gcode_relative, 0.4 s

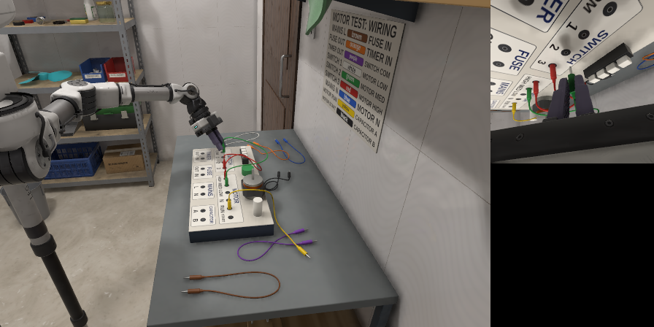R 653 471 111, 48 -36 -80, 63 78 2, 10. Base. Camera 622 -579 636, 10 86 -50, 99 -12 -1

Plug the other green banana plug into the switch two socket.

G91 G1 X-0.1 Y0.3 Z-10.4 A0.0 B0.0 C0.0 S0.0
